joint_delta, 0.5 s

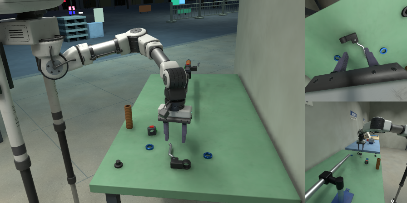R joints -33 101 101 100 81 78 32, 734 -138 102, -1 1 -100, -99 13 1, 50. Torso joints 658. Base. Camera 794 -946 578, -15 91 -38, 99 15 -4

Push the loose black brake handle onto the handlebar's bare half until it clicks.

R528472536490533465390500 B500500500
